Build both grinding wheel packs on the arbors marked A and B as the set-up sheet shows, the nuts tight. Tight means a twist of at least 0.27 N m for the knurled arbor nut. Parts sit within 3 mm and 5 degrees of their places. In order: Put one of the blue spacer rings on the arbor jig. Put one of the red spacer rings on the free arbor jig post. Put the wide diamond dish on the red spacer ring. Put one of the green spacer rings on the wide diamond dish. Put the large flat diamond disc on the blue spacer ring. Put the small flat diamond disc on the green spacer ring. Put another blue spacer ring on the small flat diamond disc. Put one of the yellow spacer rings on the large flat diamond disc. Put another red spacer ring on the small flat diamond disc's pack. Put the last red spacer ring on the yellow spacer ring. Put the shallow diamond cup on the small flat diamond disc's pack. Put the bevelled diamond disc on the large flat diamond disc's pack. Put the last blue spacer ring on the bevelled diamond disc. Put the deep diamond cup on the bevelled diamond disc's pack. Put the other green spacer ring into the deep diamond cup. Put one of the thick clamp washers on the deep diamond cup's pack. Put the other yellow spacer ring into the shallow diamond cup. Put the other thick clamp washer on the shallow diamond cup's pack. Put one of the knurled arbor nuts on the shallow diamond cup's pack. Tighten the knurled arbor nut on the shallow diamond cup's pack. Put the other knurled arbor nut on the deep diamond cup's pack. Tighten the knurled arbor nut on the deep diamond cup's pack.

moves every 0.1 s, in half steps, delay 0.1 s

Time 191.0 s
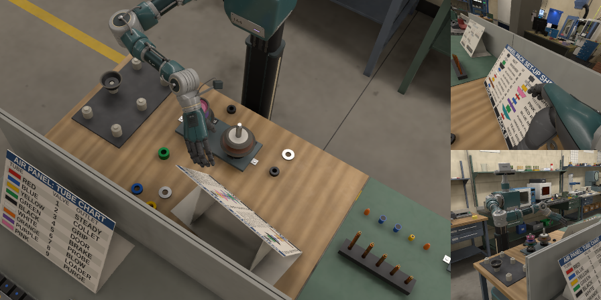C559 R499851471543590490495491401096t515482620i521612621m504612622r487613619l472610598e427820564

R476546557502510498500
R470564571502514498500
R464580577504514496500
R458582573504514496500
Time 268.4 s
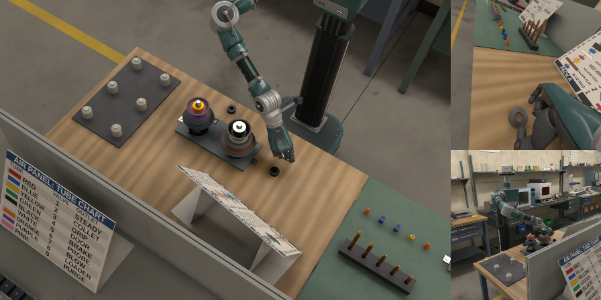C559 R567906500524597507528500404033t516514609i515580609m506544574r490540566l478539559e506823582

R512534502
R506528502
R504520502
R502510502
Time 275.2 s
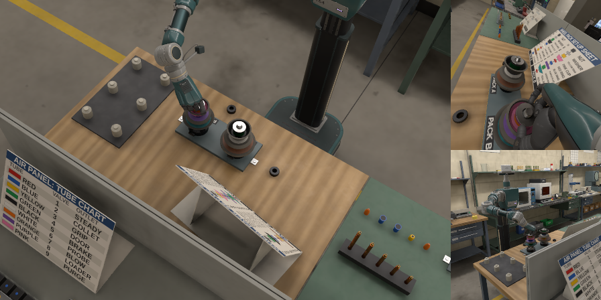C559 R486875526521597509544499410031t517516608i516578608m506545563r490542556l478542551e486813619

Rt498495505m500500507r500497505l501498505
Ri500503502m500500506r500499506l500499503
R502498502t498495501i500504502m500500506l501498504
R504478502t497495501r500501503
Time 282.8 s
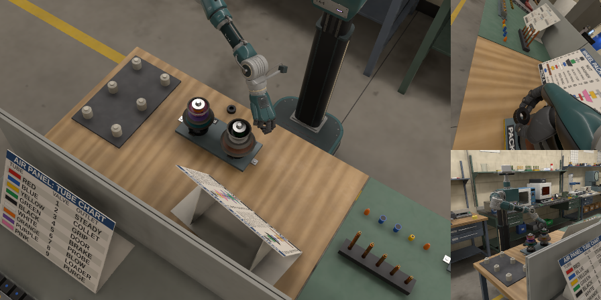C559 R543879515499600500539500408026t515523625i525565626m507564626r490541557l479541551e492805600

R422454572502486500500t502519495r500502499l500501500
R410452553502486500500
R399454531502486500500
R394456513502488500500e493492548
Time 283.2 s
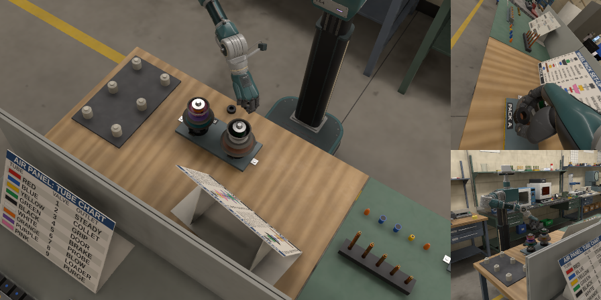C559 R527870528499600500547500412026t516523625i524565626m507564626r490543556l478542551e485800619

R390458497500490498500e495500528
R392460485500490500500e500504504
R393464481502490500500e502504490
R393464479502490500500
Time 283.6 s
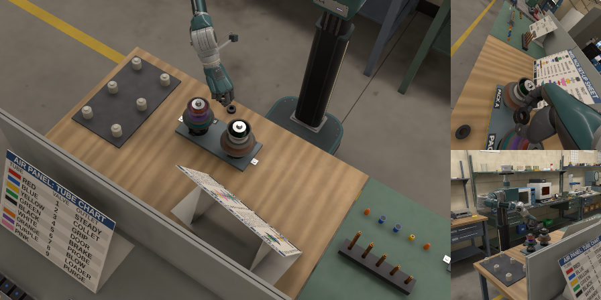C559 R504862527500600500553500415026t516523625i524565626m507564626r490543556l478542551e483799626

R395468479500490500500
R403482481500490500500
R426502488
R460522493500496502500
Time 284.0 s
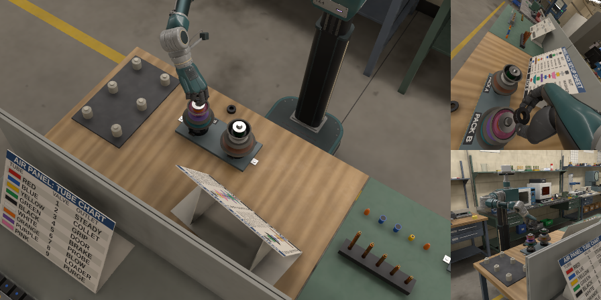C559 R483858522501600500559500419026t516523625i524565626m507564626r490543556l478542551e484801620

R490530500
hold
hold
R502498500
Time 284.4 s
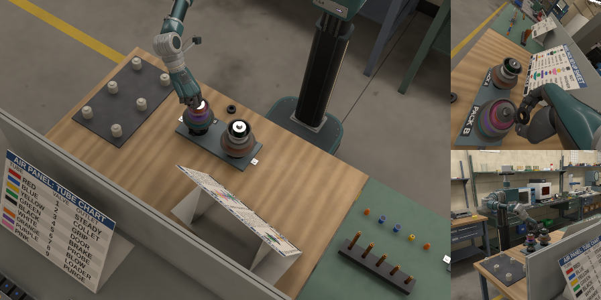C559 R480862522500600500560500420026t516523625i524565626m507564626r490543556l478542551e485804617

hold
hold
R518500509
R529502517
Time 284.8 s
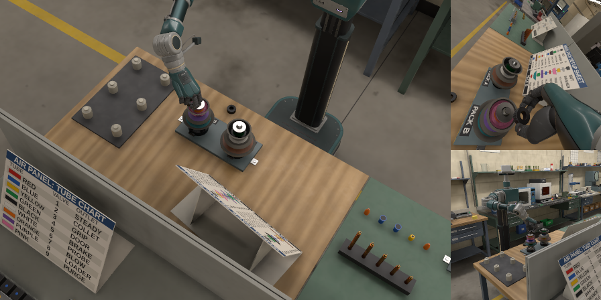C559 R480862522500600500559500420026t516523625i524565626m507564626r490543556l478542551e485804617

R535506521e495496526
R529508519e495494518
R520510511e500500510
R510514504
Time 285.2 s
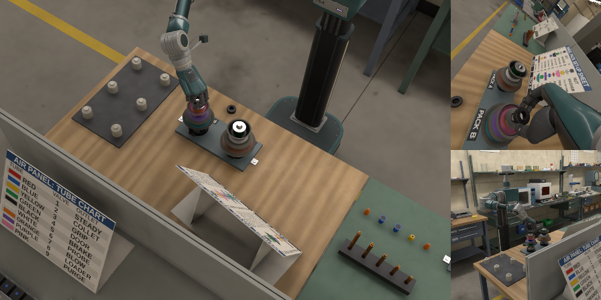C559 R486864525500600500559500420026t516523625i524565626m507564626r490543556l478542551e484802622

R504512500
R504516502
hold
hold
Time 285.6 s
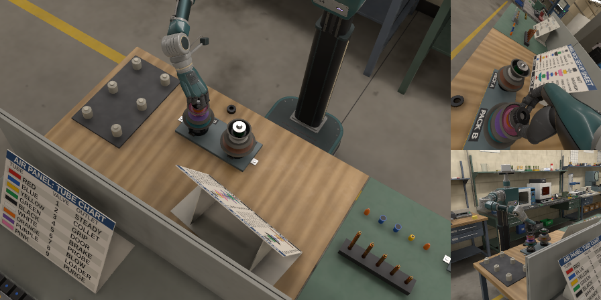C559 R486867525500600500559500420026t516523625i524565626m507564626r490543556l478542551e484804622

R504498500500532500500t502520495i498490497m499491496
R504498500500564500500t503521494e493470534
R504498500498580502500t503522494i498490497
R504498500498576502500i498489497
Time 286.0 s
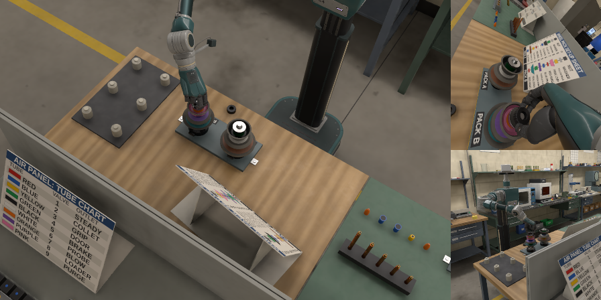C559 R486867526500600500536500407026t515523625i524565625m506563625r490543556l478542551e483802626

R504498498498570500500
R504498498500568500500
R506498498500572500500e500504496
R506498498500578502500e498536494
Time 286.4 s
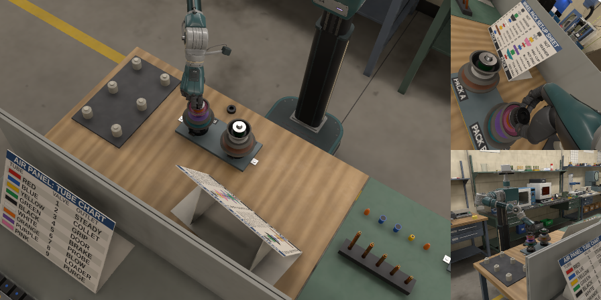C559 R486867526500600501488501401026t515523625i524565626m506563625r490543556l478542551e483795629

R504498498498584502500
R504498498498596502500
R506496496498606500500e512528438
R506496496498612500500
